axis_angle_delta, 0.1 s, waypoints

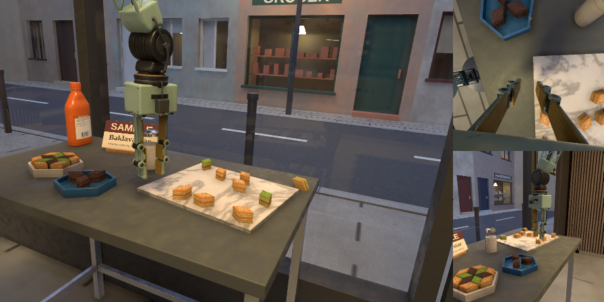R 656 -48 106, -1 2 -100, 94 -33 -1, 45. Base. Camera -41 -590 420, 88 39 -28, 42 -91 5

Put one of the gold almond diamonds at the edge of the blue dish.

position: 1.2 -5.3 -0.1; rotation: -0.43 -0.22 -0.88 2.3
base: -0.1 0.0 0.0
